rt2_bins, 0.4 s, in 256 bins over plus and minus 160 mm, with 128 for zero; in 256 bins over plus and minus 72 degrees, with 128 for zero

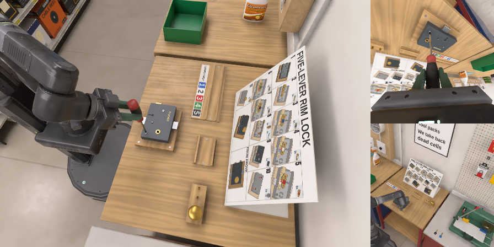R 443 -87 1099, 58 41 -70, -59 81 0, 32. Base. Camera 681 -397 1672, -12 46 -88, 98 18 -4

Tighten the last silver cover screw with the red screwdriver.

0 128 128 128 128 128 116 255 128 128 128
